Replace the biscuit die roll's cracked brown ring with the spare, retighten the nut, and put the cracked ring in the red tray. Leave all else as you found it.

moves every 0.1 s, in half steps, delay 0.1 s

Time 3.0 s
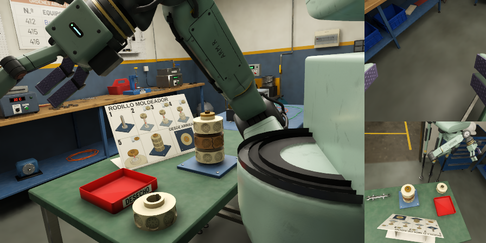C513 R447507337419558492497510599120e542536388

hold
B500499499
B500496497
B500493494
B500489492
B500485489
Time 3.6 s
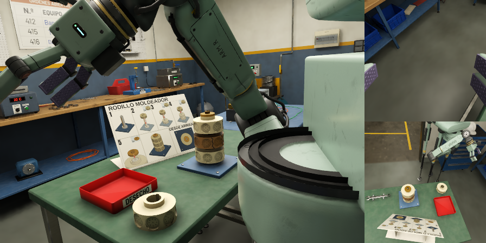C513 R448507339419558493498510599120e543536389

B500480486
B500477482
B500473480
B499470478
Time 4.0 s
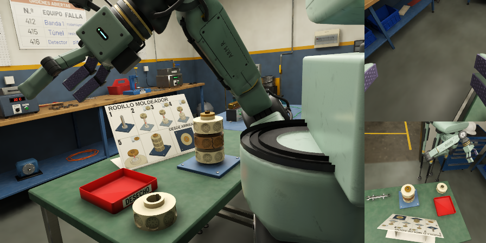C513 R452507351419558496502510599120e549536398

B499468476
B499465473
B500463471
B499460469
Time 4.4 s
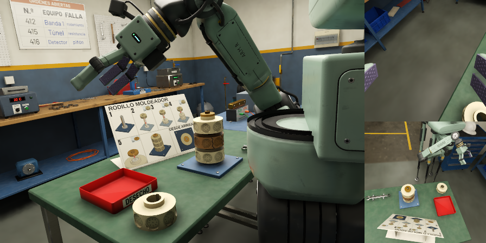C513 R461507372418558501509510599120e561536412

B499458468
B499456467
B499454466
B499454465
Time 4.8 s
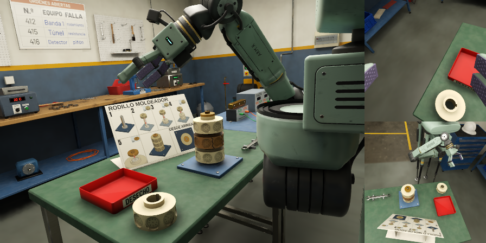C513 R475507398419558509517510598120e578536429

B499453465
B499452463
B498452464
B498453464
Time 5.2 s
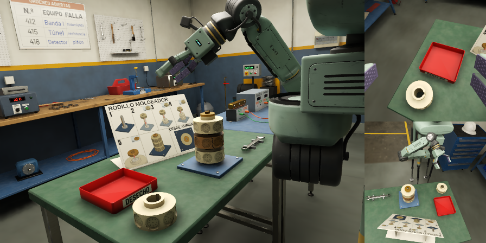C513 R493507427420558517527510596120e599536447

B499453464
B499454465
B499456467
B499458468
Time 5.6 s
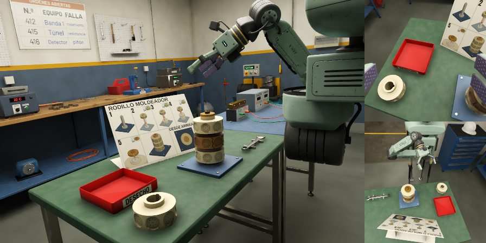C513 R515507454422558525537510592120e622536463

B499459468
B499460470
B499462472
B500466474
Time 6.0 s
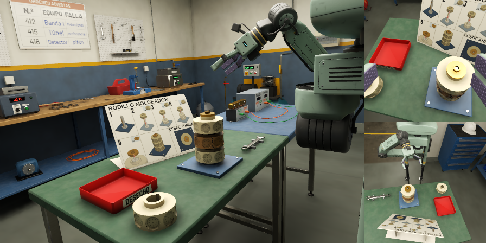C513 R536507475425558532545510589120e643536474

B500469476
B500472479
B499475481
B500479484
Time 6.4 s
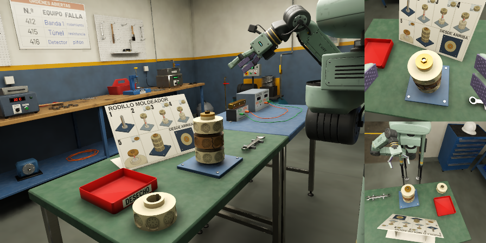C513 R553507490427558537551510585120e660536482

B500483487
B500486490
B500490492
B500494495
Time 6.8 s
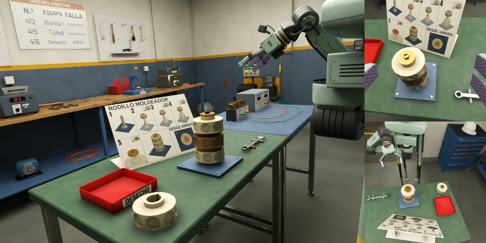C513 R563507498429558540554510583120e670536486

hold
hold
hold
hold
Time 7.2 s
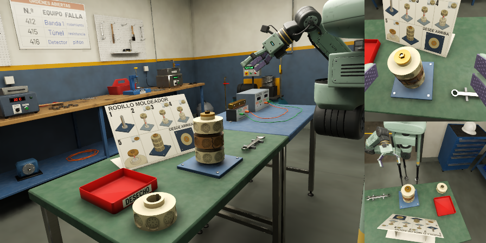C513 R565507499429558540555510583120e672536486

hold
E503500
E519502
E546504
E579507
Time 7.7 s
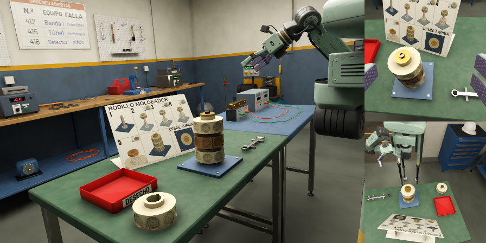C513 R565507499429558540555510583120e672536486

E611510
E637512
E655513
E663514
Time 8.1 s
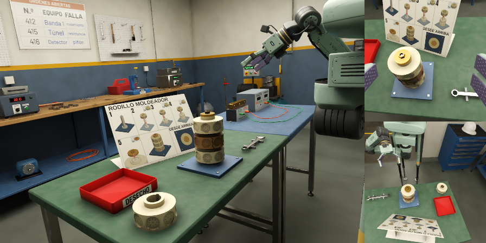C513 R565507499429558540555510583120e672536486

E660514
E644513
E622511
E590508
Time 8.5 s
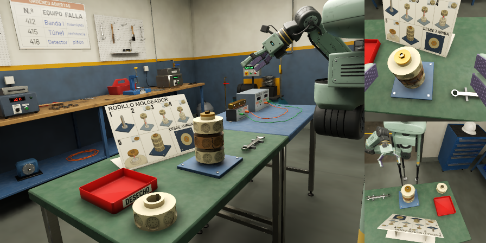C513 R565507499429558540555510583120e672536486

E554504
hold
hold
hold
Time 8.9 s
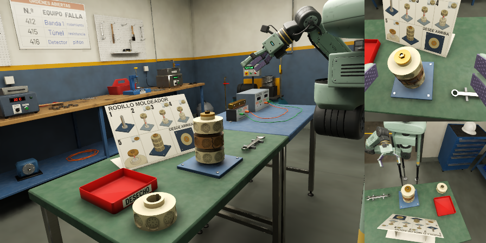C513 R565507499429558540555510583120e672536486

hold
hold
hold
R486502499493504495460
R470504500485506489460
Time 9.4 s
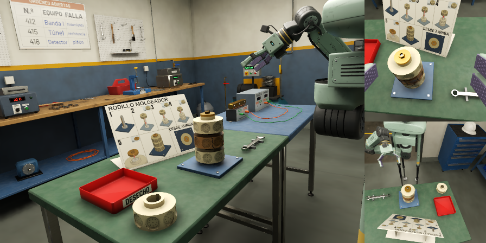C513 R565507499429558540555510583120e672536486

R456508500477510484460
R449512501471514480460
R445518499471516478466
R448522499473516479500
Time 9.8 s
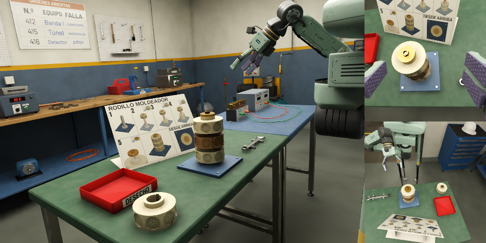C513 R556509499440572534563517576097e665522489

R448528499474516478500
R450532499474516478500
R452534498475518476500
R455534501475520476500e421466524
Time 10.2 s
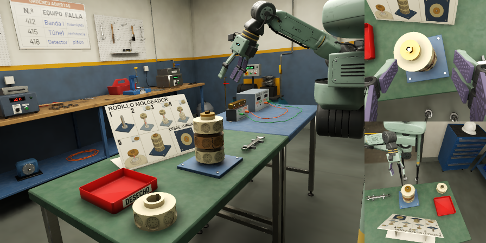C513 R546515499456587525574519564076e653507492

R457538501477520475500e412486535
R456542500477520475500e415488529
R460542498480520475500
R463542499480520475500e421490518
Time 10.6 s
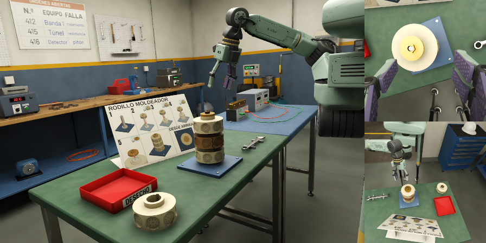C513 R537523500476596514586515550076e636502498

R465544500481520474500e415508526
R465544500483520475500e420512522
R472536499488516478500
R482524498491518484500
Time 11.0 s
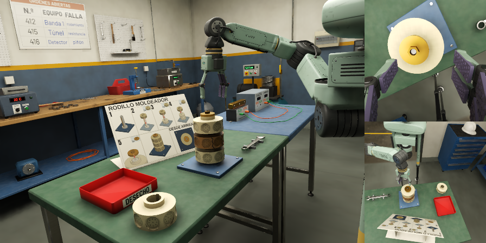C513 R529532500494600503593504536076e620502502

R490514498495548491500
R496506501499582499500e496492496
R500500500501600501500e503496497
R500500500501598501500e501508504
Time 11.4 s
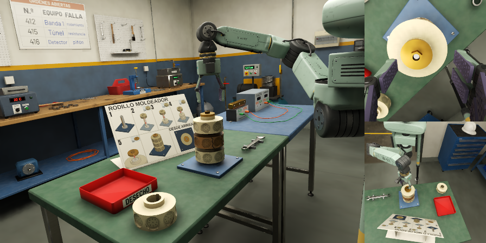C513 R528535499500600500600500496076e614499501

R500500500500564500500
R500500500
hold
R500500500500500500500
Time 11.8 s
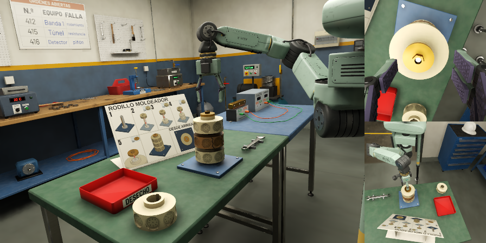C513 R528535499500600500591500459076e614500501

hold
R500500500
R500502500
R494516500500506500500
R489534497500512500500
R485546495500516500500
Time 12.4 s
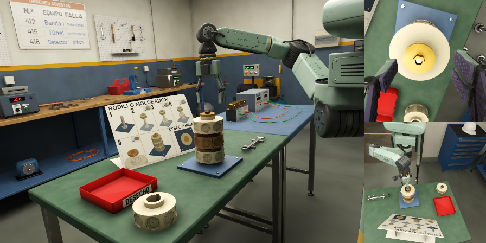C513 R527537499500600500590500457076e614500501

R483548497500516500500
R487540498500514500500
R492528500500510500500
R496514498
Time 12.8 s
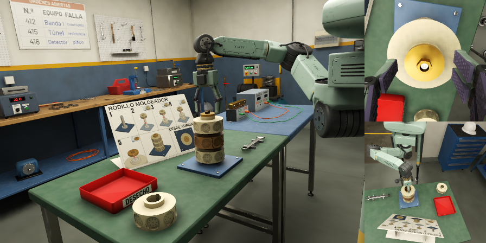C513 R524546499501600500585500448076e612502502

hold
hold
R500500500499500501460
R500500500500500500460
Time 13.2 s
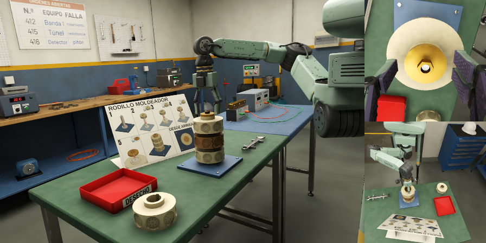C513 R524547498500600500585500447076e612502503

R501500501500500500460
R500500500501500501460
R500500500500500500460e501508504
R500500500500500500490
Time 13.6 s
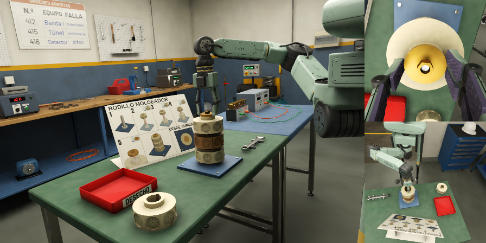C513 R524547498500600500584500447057e613502503

R500500500500500500490
R500500500500500500490
R500500500500494500500
R500500500500454500500
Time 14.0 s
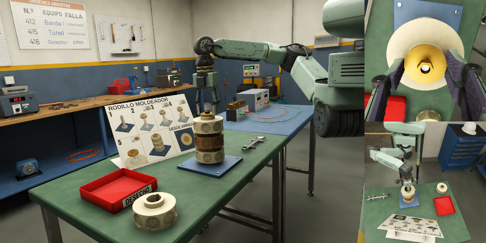C513 R524547498500600500585500447057e612503503

R500500500500410500500
R500500500500386500500
R499500501500384500500
R499500501500382500500
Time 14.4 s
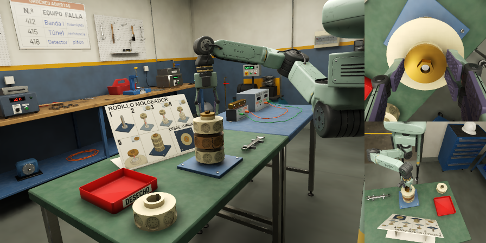C513 R524547498500600500600500506057e611509506

R499500501500384500500e495516507
R499500501500384500500e499504501
R500500503500382500500e503494497
R500500503500380500500e500502500
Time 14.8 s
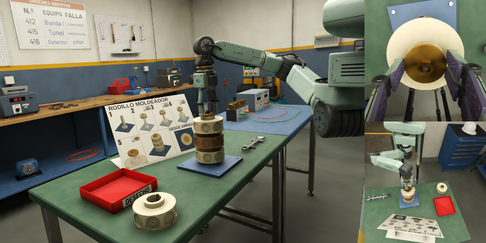C513 R524547498500600500564500577056e609513508

R499500501501382501500e503498500
R499500501501380501500e501502501
R499500501500384500500e501496499
R499500501500384500500
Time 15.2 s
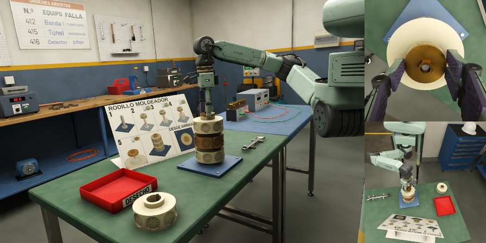C513 R524546498500600500486500599056e609513508

R499500501500380500500e500500500
R499500501500384500500e500502500
R499500501500382500500e504490496
R499500501500382500500e501504501
